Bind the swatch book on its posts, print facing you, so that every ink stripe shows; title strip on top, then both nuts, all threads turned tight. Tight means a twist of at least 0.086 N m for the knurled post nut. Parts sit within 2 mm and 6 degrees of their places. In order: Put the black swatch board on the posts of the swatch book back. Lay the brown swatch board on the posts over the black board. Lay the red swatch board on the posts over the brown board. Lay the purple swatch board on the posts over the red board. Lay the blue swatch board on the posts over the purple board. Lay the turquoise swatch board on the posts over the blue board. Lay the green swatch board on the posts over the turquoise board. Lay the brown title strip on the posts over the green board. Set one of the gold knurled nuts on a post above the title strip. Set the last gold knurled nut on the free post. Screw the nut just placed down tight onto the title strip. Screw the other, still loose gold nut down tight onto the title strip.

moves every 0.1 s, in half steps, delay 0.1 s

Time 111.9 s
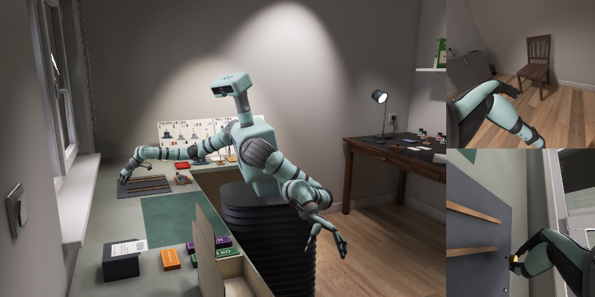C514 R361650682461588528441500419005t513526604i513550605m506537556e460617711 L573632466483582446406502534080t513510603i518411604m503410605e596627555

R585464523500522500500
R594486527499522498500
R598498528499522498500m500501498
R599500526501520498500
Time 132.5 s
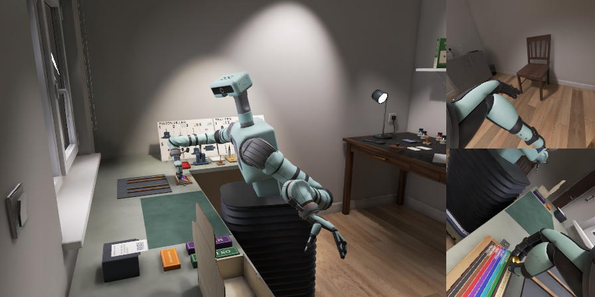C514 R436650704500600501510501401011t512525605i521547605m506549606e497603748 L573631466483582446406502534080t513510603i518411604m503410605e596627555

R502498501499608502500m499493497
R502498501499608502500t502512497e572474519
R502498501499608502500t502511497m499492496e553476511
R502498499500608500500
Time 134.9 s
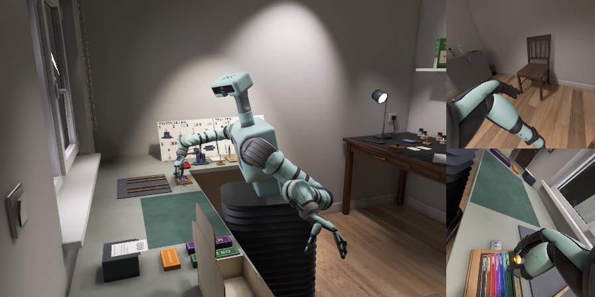C514 R436650704500600501477501403021t513522604i520556605m505556605e506599752 L573632467483582446406502534080t513510603i518411604m503410605e596627555

R501494498498390499500
R501494498500394500500
R501496498500428500500
R500494500500472500500
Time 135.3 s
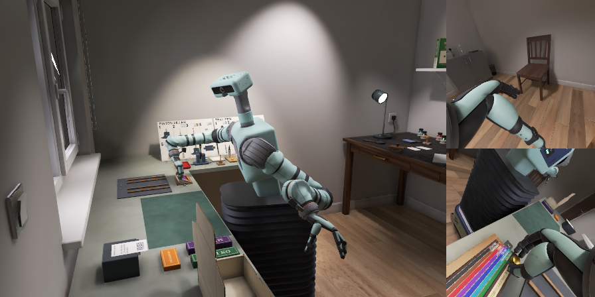C514 R436650704500600500543500410021t513522604i520556605m505556605e493601747 L573632467483582446406502534080t513510603i518411604m503410605e596627555

hold
hold
Rt500501500i500499500m500498500
R501498498t500505500i500496500m500495500
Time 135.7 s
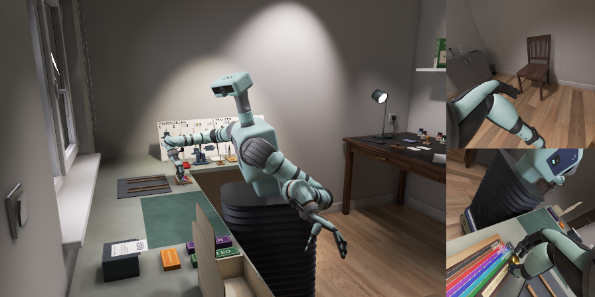C514 R436650704500600500549500413021t513522604i520556605m505556605e490601746 L573631467483582446406502534080t513510603i518411604m503410605e596627555

Rm500495500
Rt500504500i500496500m500495500
Rt500499500i500496500m500495500
R502498499500508500500i500496500m500495500
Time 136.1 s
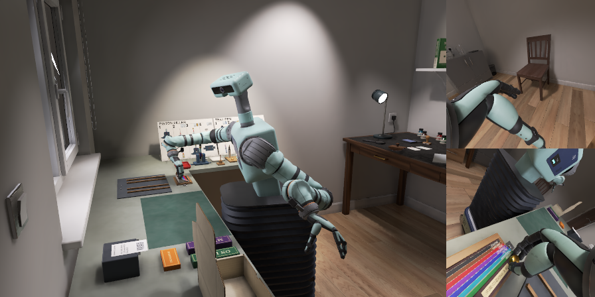C514 R436650704500600500549500413013t513525605i520552605m505551605e490601746 L573631467483582446406502534080t513510603i518411604m503410605e596627555

R502498499500546500500i500495500m500500499e535504514
R502498501502586501500i500495500m500501499
R502498501500604500500t500505499i500500499m500497499
R502496501499606502500t501509498i499499499m500494499e582476526
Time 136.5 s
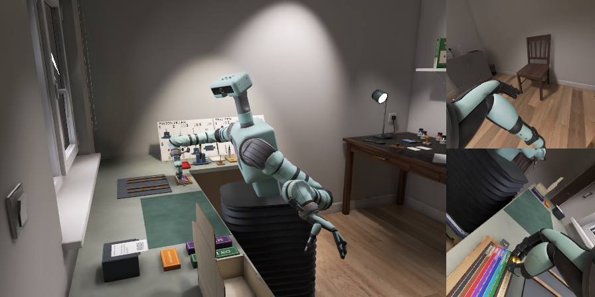C514 R436650704501600501506501400013t513523605i520548606m505550605e497601749 L573632466483582446406502534080t513510603i518411604m503410605e596627555

R502496501501608502500t501513496i499497498m500492497
R501498502502608501500t501511497e561454518
R502498501499606502500t501509497e543460510
R502498499499602502500t500508498i499495498m499491496
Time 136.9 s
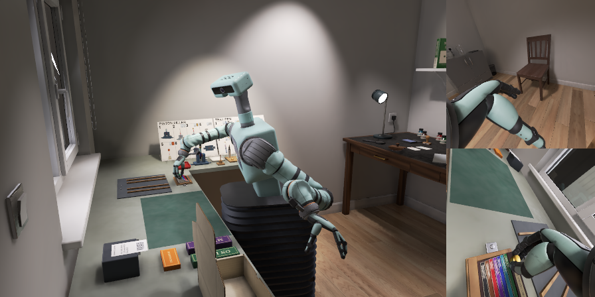C514 R436650704502600501430502428010t513527604i520549605m506550606e512593754 L573632466483582446406502534080t513510603i518411604m503410605e596627555

R504498499499602502500e515522498
R504498499499606502500
R502496499501610502500
R502496499501610502500
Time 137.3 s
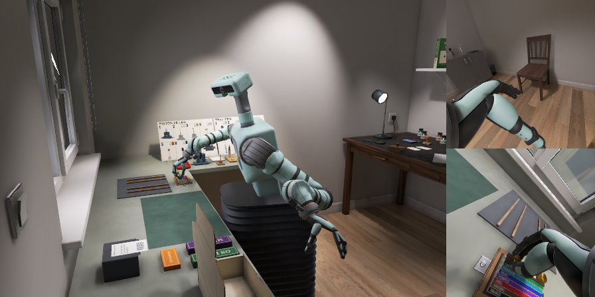C514 R436650704502600500400502500009t512528604i520548605m505551606e515596754 L573632466483582446406502534080t513510603i518411604m503410605e596627555

R504498499502610501500
R504498499502604501500t501506498i499496499m500492497
R502496499504564501500t500502499i499498499m500497499
R502496499502518501500t499500500i500499500m500501500
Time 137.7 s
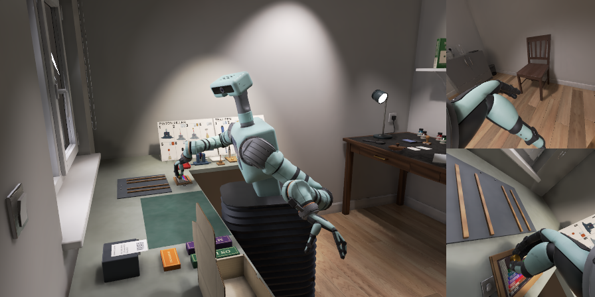C514 R436650704500600499428501570010t513527604i520549605m506550606e500609748 L573632466483582446406502534080t513510603i518411604m503410605e596627555

R504498499500464500500t499499500i500501500m500502500
R504498499501416498500t499498500i500502500m500502500e571472529
R504496501500396500500t500497500i500502500m500502500
R502496501499390502500t500497500i500502499m500503500
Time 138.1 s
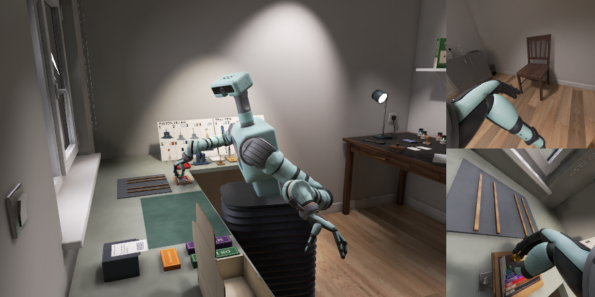C514 R437650704502600500408502539015t512525604i521552605m506553606e505607750 L573632467483582446406502534080t513510603i518411604m503410605e596627555

R501498498499390502500t500499500m500503500e548434520
R501496498498390501500m500503500
R500496500498394501500e496432507
R497494503499400502500e483470501
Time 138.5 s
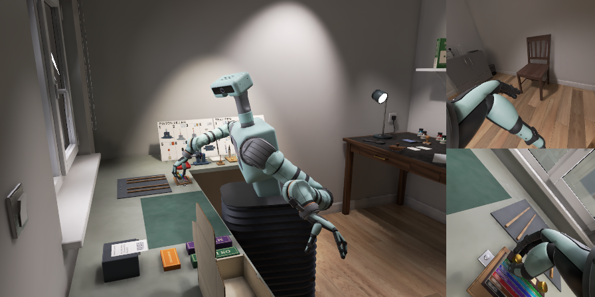C514 R437650703502600501409502458019t512524604i521553604m505556606e515591755 L573632467482582446406502534080t513510603i518411604m503410605e596627555

R497494503498400501500t500499500i500502500
R498494499496396501500i499502501m500500499
R499494498496392501500
R501496498498390499500t500500501m500498500
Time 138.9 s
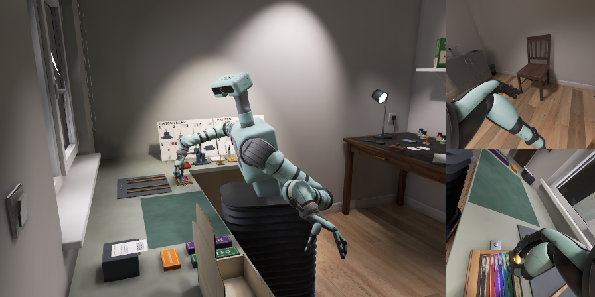C514 R436650704500600500475500403020t512523604i520556605m505557605e506595753 L573632467483582446406502534080t513510603i518411604m503410605e596627555

R501496498500390500500t500504500i500496500m500495500
R501494498500392500500i500495500m500495500
R499494498500424500500t500505500i500495500m500494500
Rt500499500i500495500m500495500
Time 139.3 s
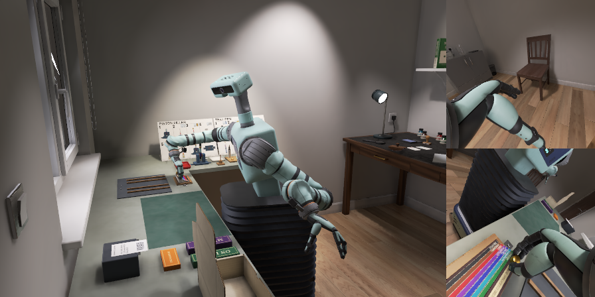C514 R436650704500600500542500409014t512525604i520552605m505552605e493600748 L573632467483582446406502534080t513510603i518411604m503410605e596627555

Rt500499500m500494500
Rt500502499i500499499m500499499
R502498501500532500500t501508498i499499499m500498498
R502498501500576500500t501512497i499498499m500498498
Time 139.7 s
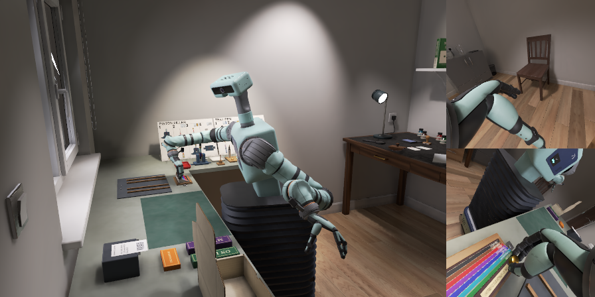C514 R436650704500600500545500410012t512524605i520550605m506549606e490600747 L573632466483582446406502534080t513510603i518411604m503410605e596627555

R504496499500600500500i499497499m500496498e577482529
R504496501500606500500i499495499
R502496501500608500500t503511497m499494498
R502498501502608501500i499495498
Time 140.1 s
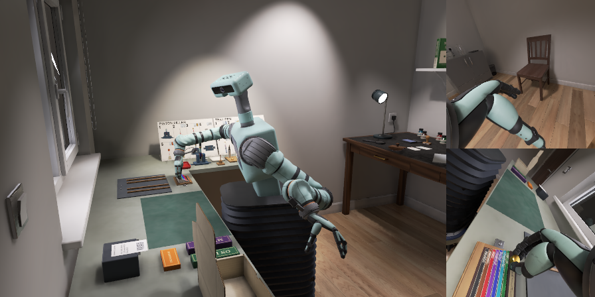C514 R436650704501600501471501404010t511527604i520550605m506550605e504596752 L573631467483582446406502534080t513510603i518411604m503410605e596627555

R502498501501604502500i499494498m499493497e535430510
R503498497499594502500e524460505
R506498495499590502500e526522503
R505498497499598502500
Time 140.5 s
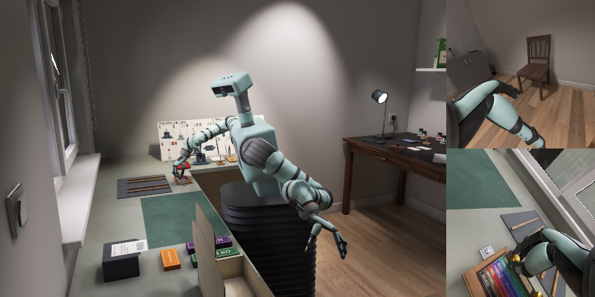C514 R436650704502600501413502450010t512528604i520550605m505550605e513583755 L573632466483582446406502534080t513510603i518411604m503410605e596627555

R502498499499608502500e493582490
R501496498501610502500
R503496497501608502500
R502498499502608501500
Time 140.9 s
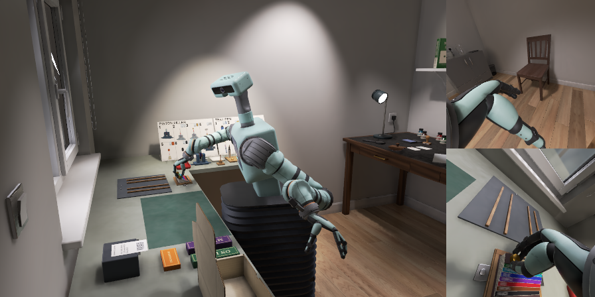C514 R437650704501600499408501539009t512528604i520551606m505550605e508602751 L573632467483582446406502534080t513510603i518411604m503410605e596627555

R501496498502592501500t501505499i499496499m500496499
R499494496504548501500t500501500i500499500m500499500
R501496498502496501500t500499500i500501500m500501500
R504498499498442499500t500499500i500502500m500502500
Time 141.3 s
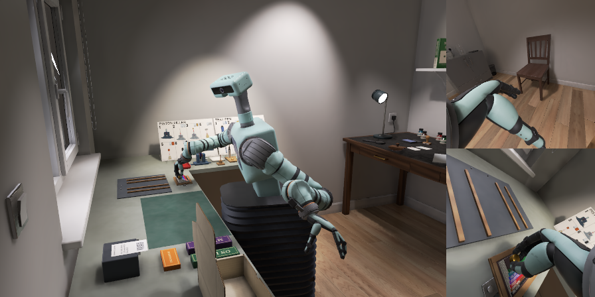C514 R436650704500600500428500570011t512527604i520552606m505550606e499608747 L573632466483582446406502534080t513510603i518411604m503410605e596627555

R502498499498406499500t500498500i500502500m500503500
R500496500500394500500t500497500i500502500m500503500
R501496498500390500500i500503500m500504500e560432524
R502496499499390502500
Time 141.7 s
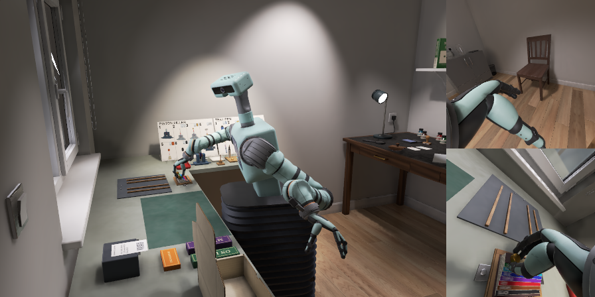C514 R437650704502600501400502500017t512524604i520555606m505554606e513595754 L574632467483582446406502534080t513510603i518411604m503410605e596627555

R502496499498394501500e504406509
R498496501498404501500
R495496503498414501500m500499499e488504499
R497496503498410501500m500500499e491574495
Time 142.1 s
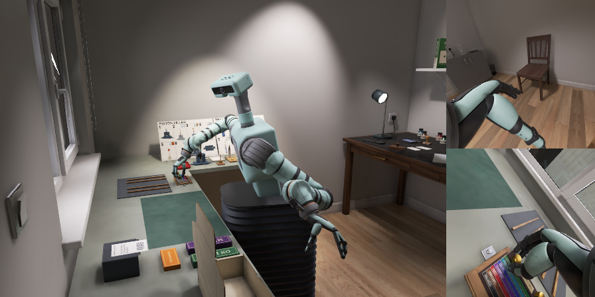C514 R436650704501600502422502438020t512524604i520557606m505556606e512581755 L573632466483582446406502534080t513510603i518411604m503410605e596627555

R501496498496398499500i500500499
R501496496498392499500t500499500
R501496496498390499500
R501494498499392498500
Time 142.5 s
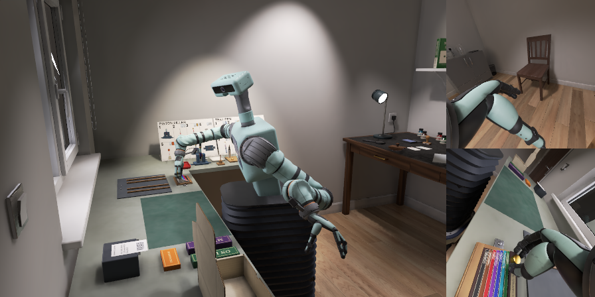C514 R436650704500600500498500400020t512523604i520556605m505556605e501597751 L573632467483582446406502534080t513510603i518411604m503410605e596627555

R500494500501396498500
R500496500502428501500
R502496501502472501500
hold
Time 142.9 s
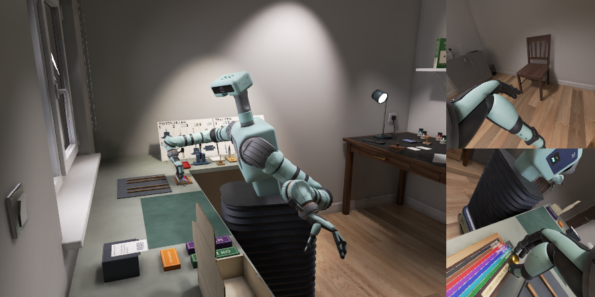C514 R436650704500600499549500413021t512523604i520556605m505556605e490600746 L573632466483582446406502534080t513510603i518411604m503410605e596627555

hold
Rt501501500i500499500m501499500
R501498498501502498500t501505500i500496500m501496500
hold
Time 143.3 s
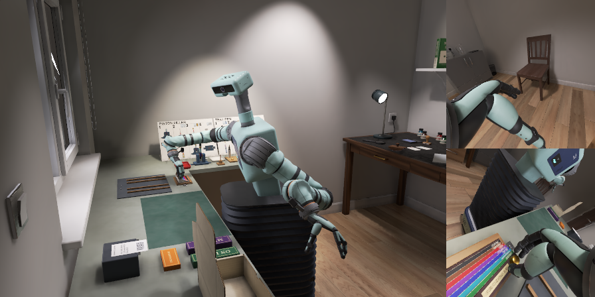C514 R436650704500600500549500413020t512523604i520556605m505556605e490600746 L573632467483582446406502534080t513510603i518411604m503410605e596627555

Rt500504500i500496500m500496500
Rt500499500i500496500m500496500
R502496499500508500500i500496500m500496500
R502496499502546501500i500495500m500496500
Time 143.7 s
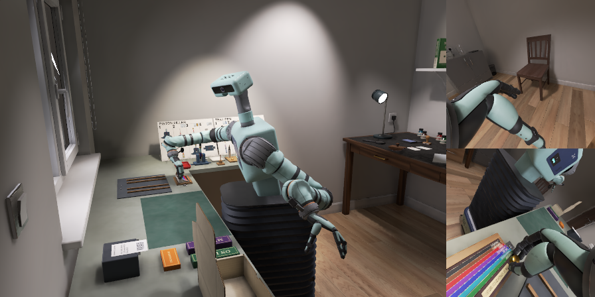C514 R436650704501600500546500411013t513524605i520550605m506550605e490600746 L573631467483582446406502534080t513510603i518411604m503410605e596627555

R502498501502584501500i500495500m500501500
R504498501499602502500i499495500e578478531
R502496501499608502500t500505499i499499499m499498499
R499496502501608502500t501509498i499498499m499495499
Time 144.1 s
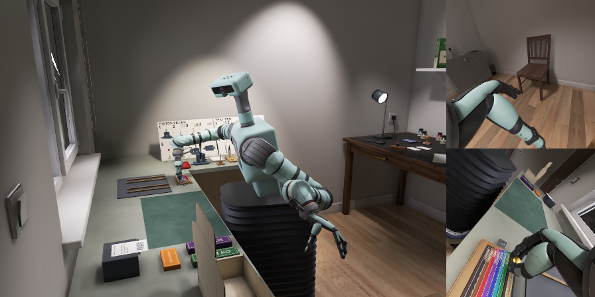C514 R437650704501600501475501403012t513524604i520546606m506551605e505594753 L573632467482582446406502534080t513510603i518411604m503410605e596627555

R499496502501606502500t501512497i499497498m499492498e550432514
R502498501499598502500t501509497i499495498m500492497
R502498499499588502500e520472504
R503498497500588500500t500508498e526542503
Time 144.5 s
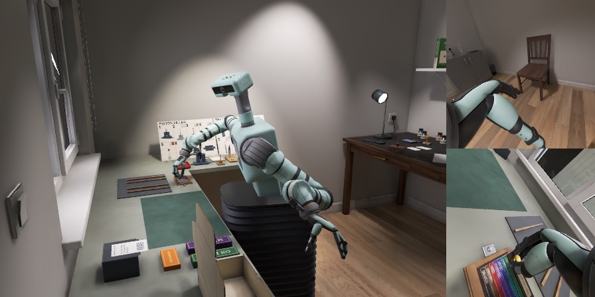C514 R437650704502600501416502446009t513528604i520547605m505551606e513582755 L573632466483582446406502534080t513510603i518411604m503410605e596627555

R502498501499598502500
R501498502501604502500t500507498m499491496
R502496501501606502500
R501496502501610502500
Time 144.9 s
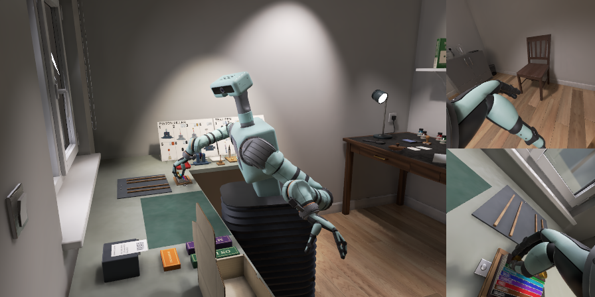C514 R436650703502600499401502510009t513529604i520547605m506554607e513594754 L573632466483582446406502534080t513510603i518411604m503410605e596627555

R503498505502610501500
R505498506504588499500t501506498i499499499m498488495
R507498506504544499500t501501499i500505500m498491496
R510500507502492499500t500495501i501511502m498496497
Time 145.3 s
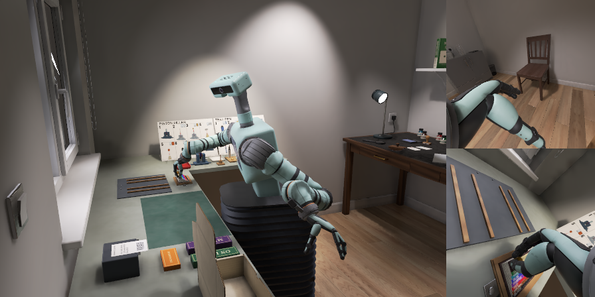C514 R435650703500600500430500571007t513531603i519544603m508557607e498607747 L573632466483582446406502534080t513510603i518411604m503410605e596627555

R512504508499440498500t499492502i501512502m498499498e558484521
R510502507499406498500t498492501
R505500506500392500500
R501498502500390500500t500498500i500501500m498496498
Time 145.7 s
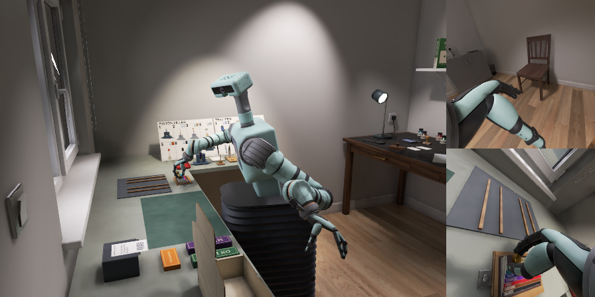C514 R437650704501600499404501529022t513523604i520556605m507559606e507603751 L574632467482582446406502534080t513510603i518411604m503410605e596627555

R500496500500390500500m498496498
R501496498499396502500m499499499
R498494501498406501500m499500500e482432499
R494494505499412502500m500500501e486506498
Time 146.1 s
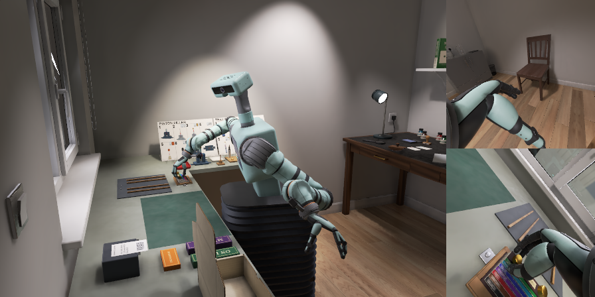C514 R437650704502600501418502443021t513522604i520556605m505556604e512581755 L573632466483582446406502534080t513510603i518411604m503410605e596627555

R497494503498408501500e487566496
R501496498496398499500
R501496496496392499500
R501496496498390499500
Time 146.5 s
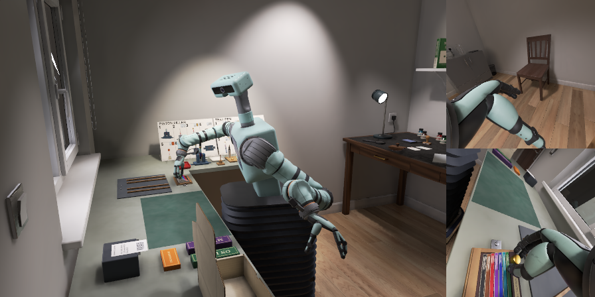C514 R436650704500600501469501405021t513522604i520556605m505556605e509592754 L573631467483582446406502534080t513510603i518411604m503410605e596627555

R501494498500392500500
R501494498500398500500
R501496498501432498500
R500496500502474499500
